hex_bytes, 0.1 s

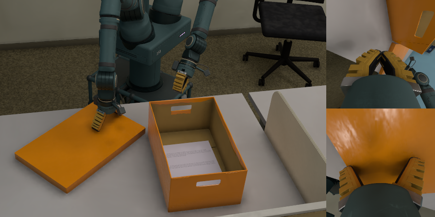R -154 1244 1508, 1 100 0, -60 0 -80, 87. L 119 1174 1646, -33 71 -62, -30 -71 -64, 0. Camera 1272, 3 61 79, 100 -5 0

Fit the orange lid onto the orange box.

7CC70B8017F281077000A7D38388AC77D8067E6FF9
